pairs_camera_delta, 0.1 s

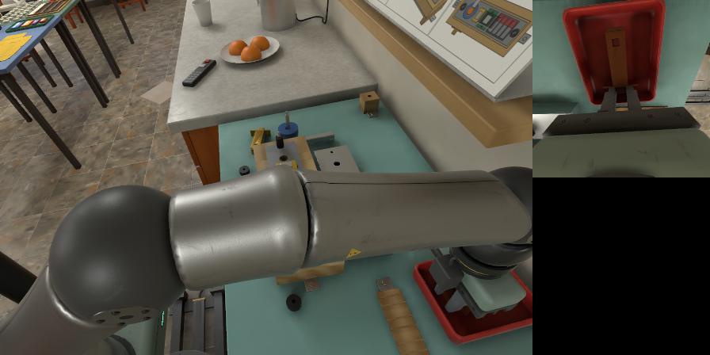R 279 181 470, 13 69 71, 19 69 -70, 17. Camera 524, -13 -69 -71

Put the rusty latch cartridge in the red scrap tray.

position x=+1 y=+5 z=+5 rotation rx=+0.0 ry=+0.1 rz=-0.1 grip=-17
